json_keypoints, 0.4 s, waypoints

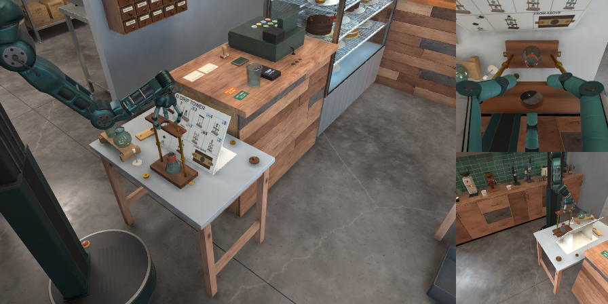R 497 128 302, -3 -2 -100, 4 -100 2, 64, tips 0 -35 150, 29 17 150, -45 26 153. Base. Camera 423 -1113 1181, 20 72 -66, 96 -29 -3
{"arm": {"points": [500.3, 130.0, 422.4, 494.7, 169.8, 301.8, 498.3, 86.1, 303.2], "thumb": [0.0, -34.8, 150.3], "index": [29.4, 17.0, 150.5], "middle": [-44.8, 25.9, 152.6]}, "base": [0.0, 0.0, 0.000]}

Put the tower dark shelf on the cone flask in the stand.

{"arm": {"points": [500.4, 129.0, 413.3, 495.2, 162.8, 293.1, 498.1, 93.2, 293.6], "thumb": [0.0, -26.6, 148.5], "index": [15.7, 9.2, 145.4], "middle": [-20.1, 11.9, 147.4]}, "base": [-0.1, 0.0, 0.000]}
